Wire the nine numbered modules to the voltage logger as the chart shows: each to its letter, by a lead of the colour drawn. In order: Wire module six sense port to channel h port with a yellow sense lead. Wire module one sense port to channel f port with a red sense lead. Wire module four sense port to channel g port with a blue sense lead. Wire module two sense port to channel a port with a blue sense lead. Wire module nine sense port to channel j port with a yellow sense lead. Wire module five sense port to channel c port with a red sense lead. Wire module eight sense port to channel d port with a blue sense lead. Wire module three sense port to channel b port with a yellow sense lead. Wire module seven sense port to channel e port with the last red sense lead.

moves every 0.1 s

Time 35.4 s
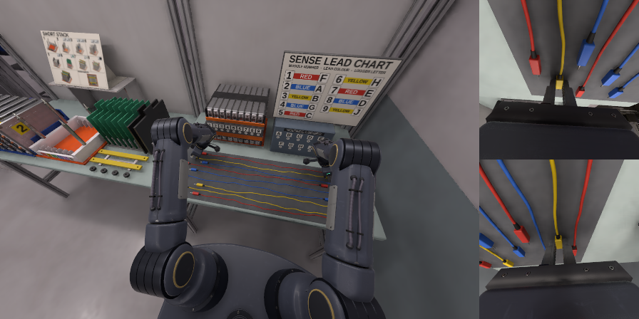C550 R621677369548587491519500598013e573576316 L434677404452587509481500402013e453576338

hold
hold
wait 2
R500495498 L500494499
R499489498 L500486499
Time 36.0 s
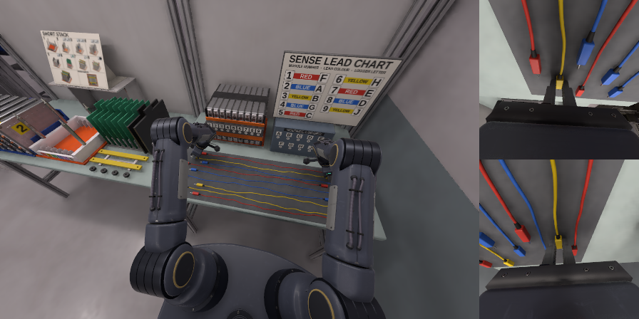C550 R621676368548587490519501598012e573576316 L434676404452587509481500402012e453575338

R497477500500497500500 L504474499500503500500
R494469501500493500500 L509464499500507500500
R490464503500488500500e500475485 L518459499500512500500
R486466505500484500500 L523459498500516500500
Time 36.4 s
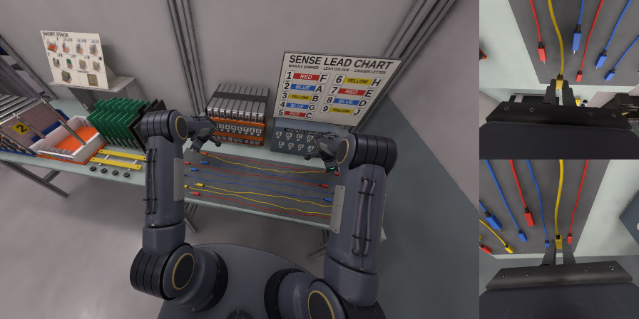C550 R618664369548587496507500600012e573567311 L439662404454588515469500405012e453567333

R483472507500481500500 L527459498500519500500
R481479507500480500500 L528458499500520500500
R482489506500480500500 L528461499500520500500
R482496507500480500500 L528465499500520500500
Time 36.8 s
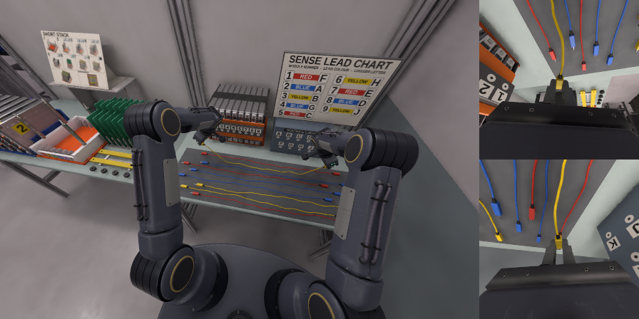C550 R611657373548587510479501598012e571559305 L451646404460587527443500418012e453555324

R482499507500480501500 L529474498500521500500
R481499507500479501500 L529484498500521500500e495491491
R482499507501479500500 L529493499500521500500e495496495
R482500507501480500500 L528498499500520500500
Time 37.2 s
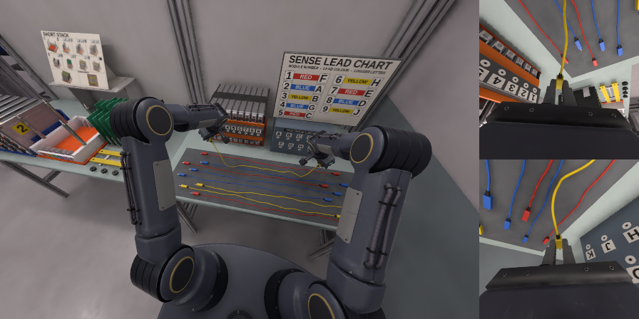C550 R603657376543587524451500587012e572555302 L463640404470587538422500438012e451551319

R482500507500480500500 L528499498500520500500
R483499506500480500500 L528499498500520499500
R482499506500480501500 L529499498500521499500
R482499507500480501500 L529500499500521500500
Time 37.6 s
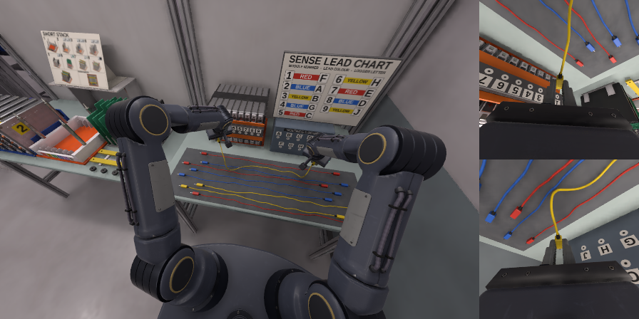C550 R596657379534588534428500570012e573554300 L475640403482588545407500464012e450550318

R483500508500480500500 L528501500500520500500
R484503510501480500500 L528503503500520500500
R485507516501480500500 L529507508500520499500
R486511522500480500500 L531511514500520499500
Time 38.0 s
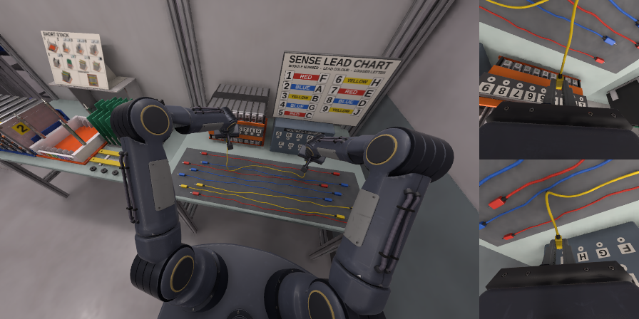C550 R589659385523587543411500546012e578555300 L487642406496588548400500492012e450552320

R486514525500480500500 L531514517500520500500
R487513524500481501500 L529513517501519500500
R490511519500485501500 L524510513501516499500
R494508514501489500500 L517507510500511499500
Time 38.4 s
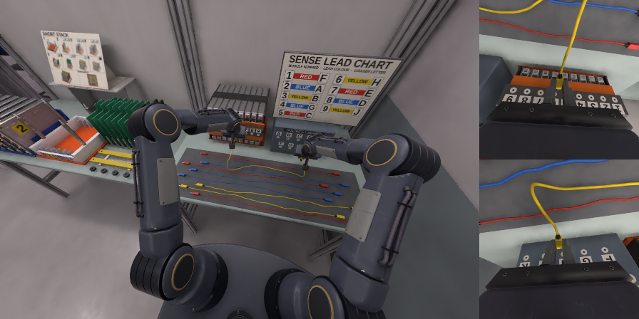C550 R585664394511588546403500524012e585564304 L497647412508588548401500516012e451559327

R496505509501494500500 L509505506500506500500
R499502505 L504503503
R499500501500500500500 L500500501
R499500499 L500500500
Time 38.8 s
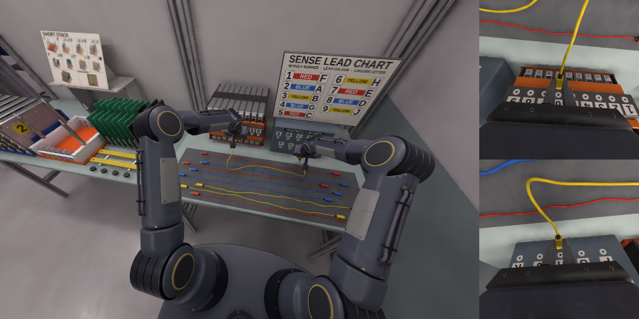C550 R584666396510588547402500520012e586567306 L499649414510588547402500520012e451562330

hold
hold
hold
R502499505500499500500 L500497503497500501500
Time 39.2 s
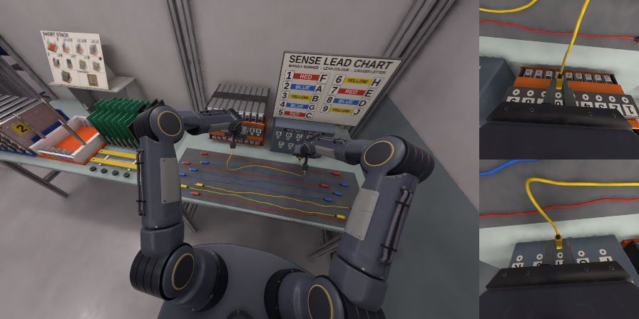C550 R584666396510588547402500520012e586567306 L499649414509588547402500520012e452562330

R504499512501499500500 L500496507494500501500
R504499513 L501497509495499501500
R502499510 L502499508
R501498507 L502498507500500500500
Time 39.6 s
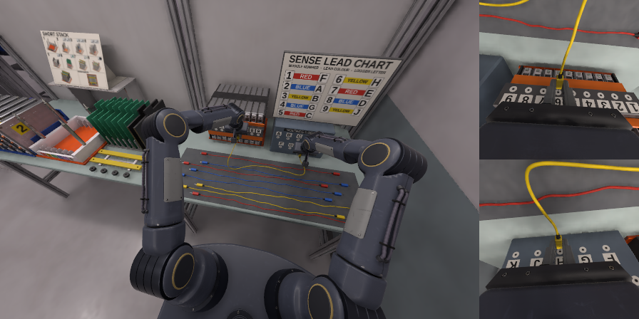C550 R585666401509587548402500519012e587570308 L500648418508590542402500519012e453567333

R501499506 L501499506
R501500506 L501499505
R501500504 L501499504
R501498502 L501499502
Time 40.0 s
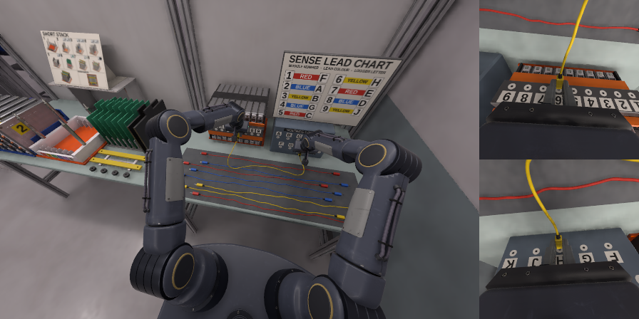C550 R586666404509587548402500519012e587572309 L500648420508590542402500519012e454569334

R500498500
hold
hold
R500499504 L500499503
R501499508 L501499508
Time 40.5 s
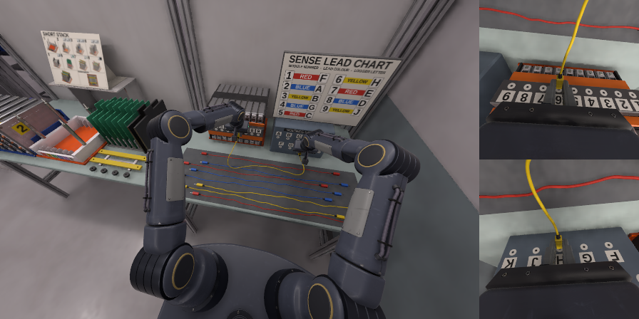C550 R586666405509587548402500519012e587573310 L501648421508591541402500519012e454569335

R502499510 L502499511
R502499510 L503498512
R501499508 L502497507
L502497506
